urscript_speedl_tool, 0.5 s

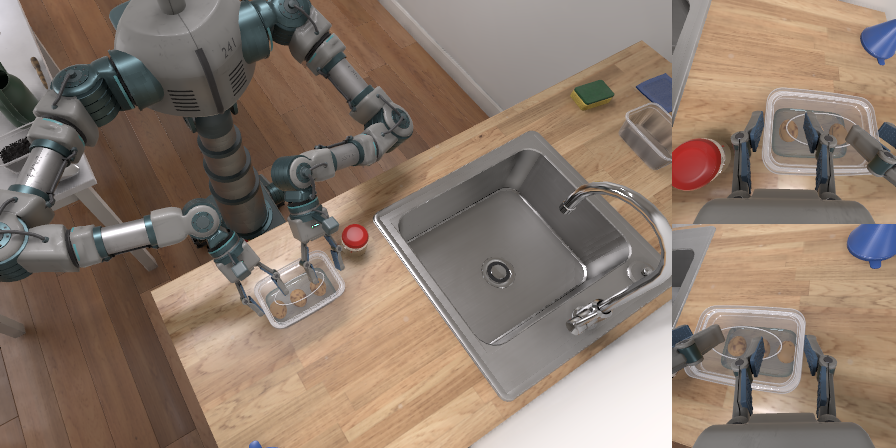R -124 902 292, 55 68 -49, -75 14 -65, 52. L -11 900 355, 29 70 -65, -84 -14 -53, 52. Base. Camera 991, 1 89 46, 100 -1 0

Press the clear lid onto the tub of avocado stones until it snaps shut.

speedl(in_tool([-0.020, 0.004, 0.018, 0.00, 0.00, 0.00]), a=5) # right
rq_move(122) # right
speedl(in_tool([-0.019, -0.005, 0.019, 0.00, 0.00, 0.00]), a=5) # left
rq_move(121) # left
set_base([0.000, 0.000, 0.000])
